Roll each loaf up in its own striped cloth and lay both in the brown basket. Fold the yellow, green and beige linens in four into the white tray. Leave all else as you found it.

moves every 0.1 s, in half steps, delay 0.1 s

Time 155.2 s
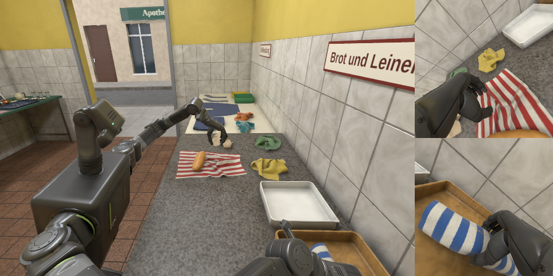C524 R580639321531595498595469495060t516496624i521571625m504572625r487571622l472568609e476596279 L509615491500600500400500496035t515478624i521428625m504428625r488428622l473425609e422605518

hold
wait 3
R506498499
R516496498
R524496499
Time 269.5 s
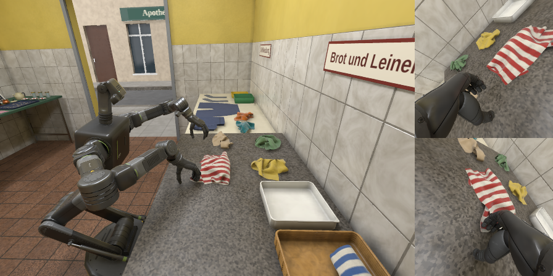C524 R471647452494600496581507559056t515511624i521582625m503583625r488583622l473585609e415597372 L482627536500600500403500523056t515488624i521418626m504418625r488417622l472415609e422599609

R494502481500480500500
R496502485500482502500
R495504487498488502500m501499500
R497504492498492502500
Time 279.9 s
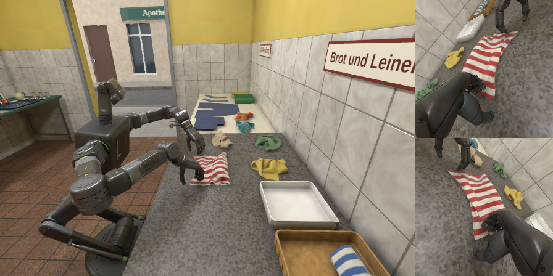C524 R476643448499600499579501562054t515512624i521581625m504582625r488583622l473584609e412598370 L476643519500600501423499564054t515488624i521419625m504419625r488418622l472416610e426606605

R507518525493500491500t500502500i500499500m500499500r500495500 L503522476507500493500t501484498i500508499m500504499
R506518523493500493500t500507500i500497500m500499500 L502518478507500493500t500499500i500501500m500501500
R500510514t500501500i500499500 L502508486t501489499i500507500m500505500
R497502506498500498500t500505500i499496500m500497500r500495500l500495500 Lt499506501i500498501m500501501
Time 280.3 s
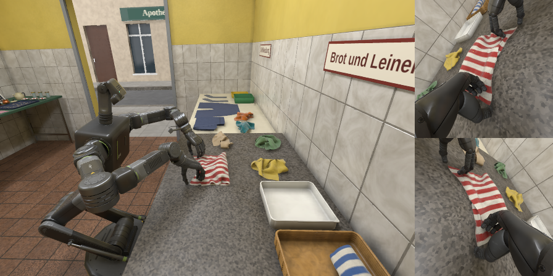C524 R478647452504600495579500562044t515518624i521577625m504579625r488578622l473580609e416598372 L477647514504600505423500564041t515479624i521424625m504422625r488422622l472420610e430607601

Rt500498500i499500500m500499500r500500499l500500501
Ri500501500r500501500l500501500
Lt500503500i500499500
R500498502 L498500500
R500500502 L498502502
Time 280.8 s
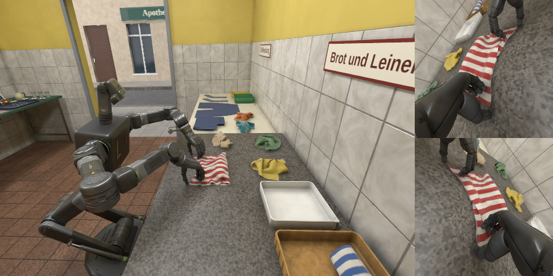C524 R478647452504600494579500562046t515517624i521577625m504577625r488578622l473580609e416598372 L477647514504600505423500564046t515484624i521423626m504423626r488422622l472420610e430607601

R498502500 L498504502
R498504500 L498504502
R498506500 L498504502
R500506502
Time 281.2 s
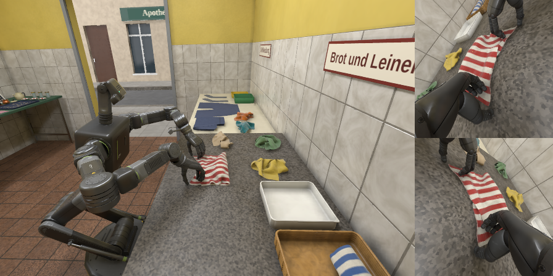C524 R478647452505600495579500562046t515516624i521577625m504578625r488578622l473580609e416598372 L477647514504600505423500564046t515484624i521423625m504423626r488422622l472420610e430608602

R498508500 L500506502
R498506500
L500506502502500500500
hold
Li500499500
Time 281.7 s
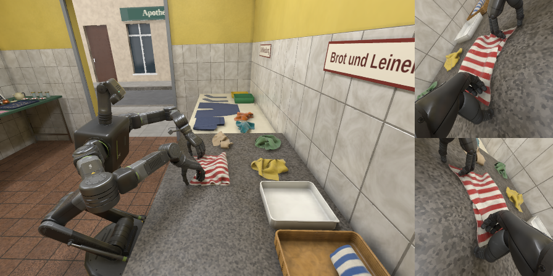C524 R478647452505600495579499562046t515516624i521577625m504578625r488578622l473580609e416598372 L477647514505600505423501564046t515484624i521423625m504423626r488422622l472420610e430608601

Rt500501500 L498506502t500499500
Ri500501501
Rt500503500i500498501m500497500r500497500l500496500 Lt500497500i500502500m500503500r500503500l500501500
R498506502t500505500i500496500m500495500r500495500l500494500 L500504500t500495500i500504500m500506500r500505500l500504500
R498506502t500505500i500495500m500495500r500495500l500494500 Lr500505500
R498504502t500505500i500494500m500495500r500494500l500494500 Lt500495500i500504500m500506500r500505500l500504500
R498504502m500495500r500495500l500495500 L498506500t500495500i500504500m500506500r500505500l500504500
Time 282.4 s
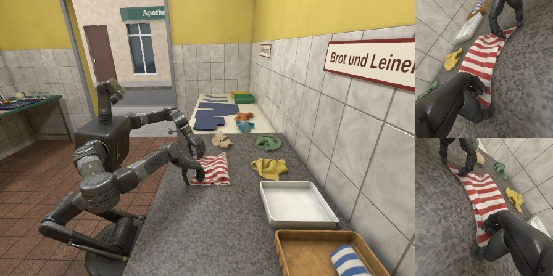C524 R478647453505600495579499562038t515520624i521575626m504572625r488572622l473573609e416598373 L478647514505600505423500564039t515481625i521426625m504429626r488428622l472424609e430608601

R498506504t500504500i500494500m500495500r500495500l500495500 L498504498i500504500m500506500r500505500l500504500
Rt500504500i500493500m500495500r500494500l500495500 Lt500494500i500504501m500506500r500505500l500504500
R496506504t500504500i500493500m500495500r500494500l500495500 L500504498t501494500i500504501m500506500r500505500l500505500
Rt500505500i501492499m500495500r500494500l500495500 Lt501494500i500505500m500506500r500505500l500505500
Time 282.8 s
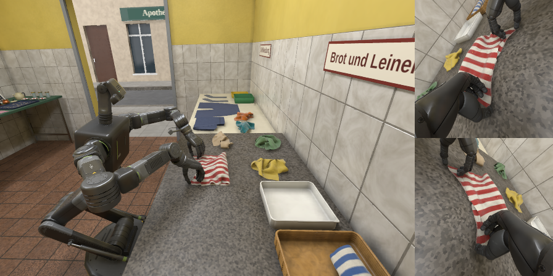C524 R479647453505600495579499561028t515525624i520571626m504566625r488565622l473566609e417598373 L478647513505600505423500564028t515476625i521430626m504437626r488434622l472429610e430608601

R496506504t500505500i501491499m500495500r500494500l500495500 L498506500t500494500i500506500m500506500r500505500l500505500
Rt500505500i501491499m500495500r500494500l500495500 L496506500t500494500i500507500m500506500r500505500l500506500
Rt500505500m500495500r500494500l500496500 L498504500t500494500m500506500r500505500l500506500
R496506502t500505500i500493500m500495500r500494500l500495500 L498506500t500494500i501507500m500506500r500505500l500506500
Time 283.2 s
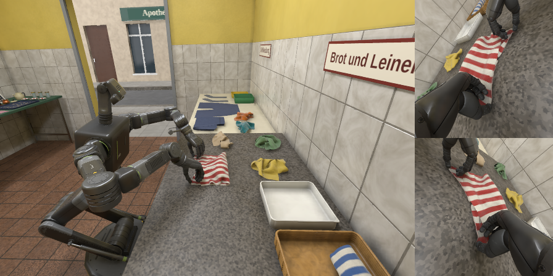C524 R479647454505600495579499561017t515530624i521565626m504559626r488557622l473560609e417598373 L478647513505600505423501564015t515470625i520436626m504444626r488440622l472437610e431608600

R496506504t500505500i500493500m500495500r500494500l500495500 L498506500t500494499i501507499m500506499r500505500l500506500
Rt500505500i500492499m500494500r500494500l500495500 L498506500t500494499i500507499m500506499r500505500l500506500
R496506502t500505500i500491499m500494500r500494499l500495500 Lt500495500i500507500m500506500r500505500l501506500
Rt500505500i500491499m500494500r500495499l500495500 Lt500496500i500505500r500505500l501506500
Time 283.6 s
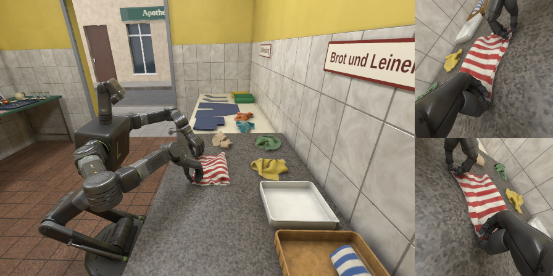C524 R479647455505600495579499561005t515536625i521559626m504552626r488550622l473554609e418598374 L478647512505600505423501564001t515463624i521444626m504451626r488447622l472444610e431608600

Rt500505500i500492499m500494500l500495500 Lt500496500i500506500r500506500l500506500
Rt500505500i500491499l500496500 Lt500494500i500507499r500505500l500505499
Rt500507500i500492499 Lt500494500i500506499
Rt500508499i500493498 Lt500493500i500505499
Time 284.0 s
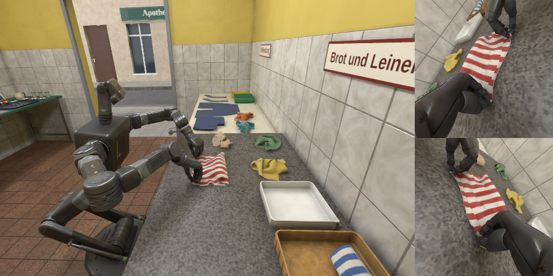C524 R479647455505600495579499562000t515539626i522553626m504549627r488547621l473549609e418598374 L478647512505600505423501564000t515461625i521450626m504452627r488453622l472451609e431608600

Rt501516494i499491496m501494496 Lt500492499
Rt503529487i498484493m501490494 Lt501485494i499508497m500505497
Rt505539479i497479490m501487492 Lt502470487i498516493m501509495
Lt504461479i497522489m501512492
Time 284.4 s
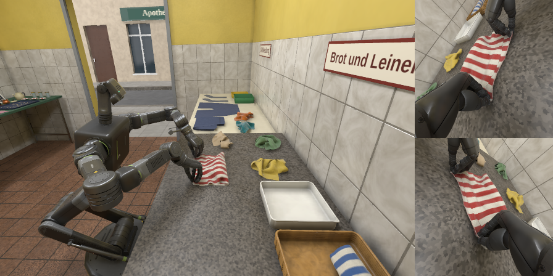C524 R479647455505600495579500562000t515540625i525548625m504549626r488547621l473549609e418598374 L478647512505600505423500564000t515457625i521450626m504452626r488453622l473451609e431608600

R498506500i494483492 Lt505463481m501511494
R498506500i496481490
Ri497480490
hold
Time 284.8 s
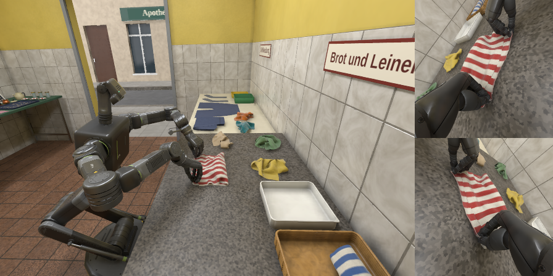C524 R479647454505600495579500562000t515541625i523550626m507550627r488547621l473549609e418598374 L478647512505600505423500564000t514454624i521450626m504453626r488453622l473451609e431608600

hold
hold
R498500500502502502500 L500496500498498502500
R500492502504506504500 L502488498496494504500
R504482502506510505500 L506474499495492506500
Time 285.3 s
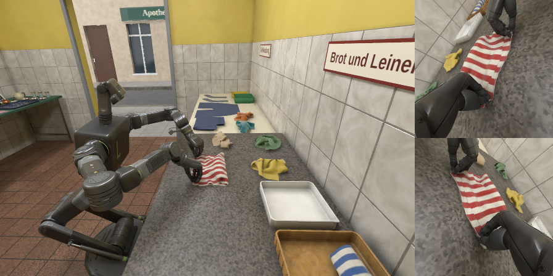C524 R479647455503600496580500560000t515541625i522550626m507550627r488547621l473549609e418598374 L479646512503600504422500563000t514454624i521450626m504453626r488453622l473451609e431608600

R508470503508512505500 L506464499493492505500
R510462501506510505500 L508458499494492503500
R512460501504508502500 L512460501
R516458502 L518460502500498502500
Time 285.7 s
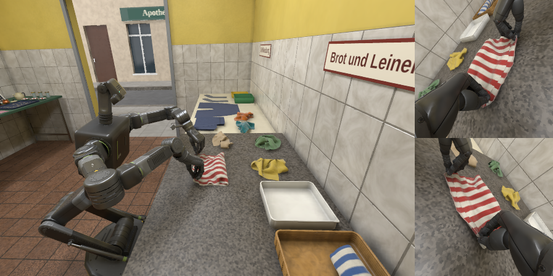C524 R481640455500600500584500554000t515541625i522550626m507550627r488547621l473549609e419596375 L481639512500600500419500559000t514454624i521450626m504453626r488453622l473451609e432605598

R520458502 L520460502
R522458502 L520460502
R522458502 L522460500
R524460501500500500500 L524464501
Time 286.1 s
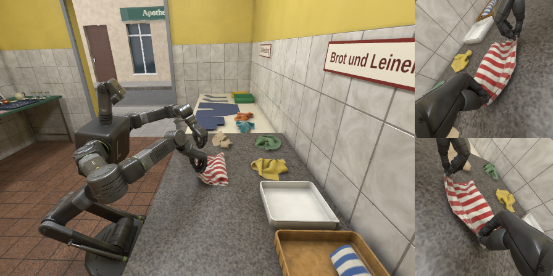C524 R486631455500600500585500553000t515541625i522551626m507550627r488547621l473549609e421593377 L486630512499600500419499558000t514454624i521450626m504453626r488453622l473451609e434601596

R526462501 L526466503
R528466503 L526468503
R526472503 L524472503
R520478502 L518480502
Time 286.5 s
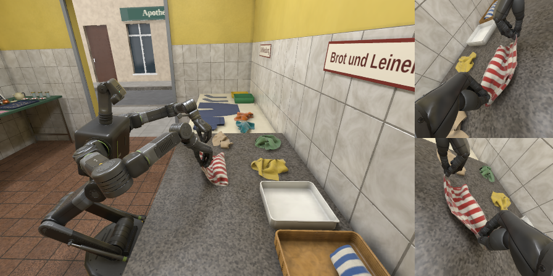C524 R492625455500600500585500553000t515541625i522551626m507550627r488547621l473549609e425590381 L491624512499600500419499558000t514454624i521450626m504453626r488453622l473451609e435598592

R514484502 L512486501
L506492501
R500496500
hold
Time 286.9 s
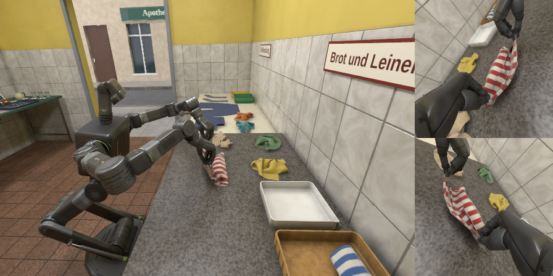C524 R494623456500600500584500553000t515541625i522551626m507550627r488547621l473549609e426590382 L494622512499600500419499558000t514454624i521450626m504453626r488453622l473451609e436598591

hold
hold
hold
hold
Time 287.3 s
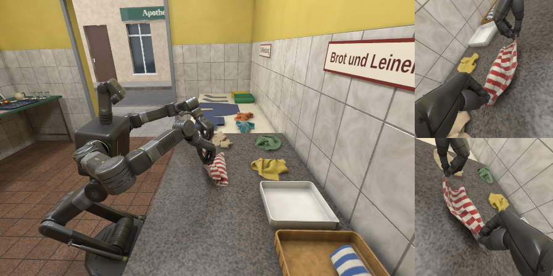C524 R494623455500600500585500553000t515541625i522551626m507550627r488547621l473549609e426590382 L494622512499600500419499558000t514454624i521450626m504453626r488453622l473451609e436598591

R500492502 L502492502
R504484500 L506486503
R510476501 L508478501e500488496
R512474501e509484513 L510474501e501484494
R512472501 L512470503
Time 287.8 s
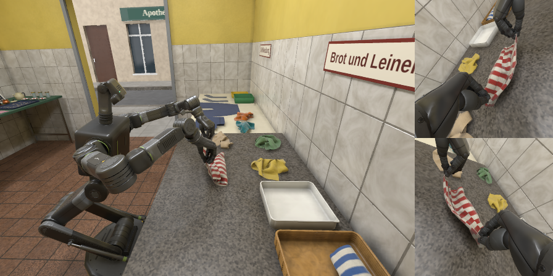C524 R496620455500600500585500553000t515541625i522551626m507550627r488547621l473549609e427588384 L495620512499600500419499558000t514454624i521450626m504453626r488453622l473451609e436595590

R512470501 L512470503498500498500
R512470501 L512472503
R514468502500502500500 L514472504
R514470502 L514470504
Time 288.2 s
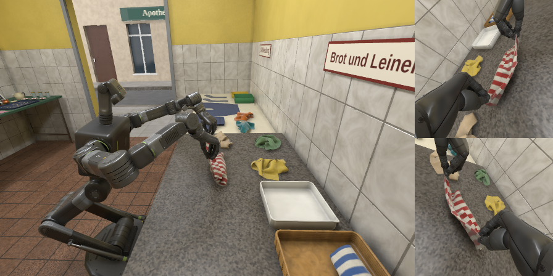C524 R499614456500600500585500553000t515541625i522551626m507550627r488547621l473549609e428585386 L498614513500600500419500558000t514454624i521450626m504453626r488453622l473451609e437593588

R512472501 L512472501
R508478501 L508478501
R506482501 L504484502
L502490502
